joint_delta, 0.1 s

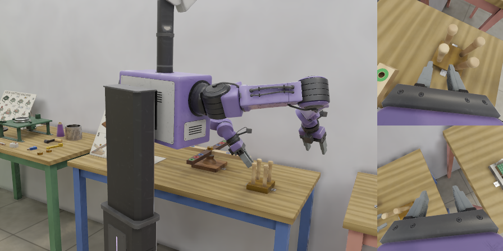R joints 115 64 48 102 57 49 36, 612 -350 227, 57 1 -82, 1 -100 0, 61. L joints 74 22 77 86 57 38 4, 546 -61 101, 31 -54 -78, -86 -50 0, 37. Torso joints 833. Base. Camera -805 -974 636, 69 69 -22, 71 -71 3

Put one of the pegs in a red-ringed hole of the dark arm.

L494490500484503495496500 B500500500
